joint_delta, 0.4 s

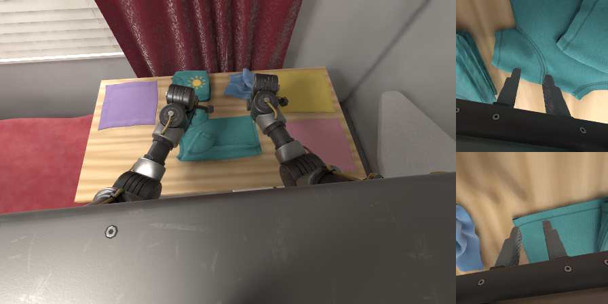R joints 24 -4 -17 75 28 -93 80, 574 -164 910, 12 0 -99, -99 0 -12, 32. L joints 23 -4 -25 77 9 -85 -98, 585 102 916, 27 0 -96, -87 42 -25, 34. Torso joints 945. Base. Camera 109 -6 1617, 40 -4 -91, -9 -100 0

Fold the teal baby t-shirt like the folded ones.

R507498505491498511498500 L505501506494496504496500 B500500500
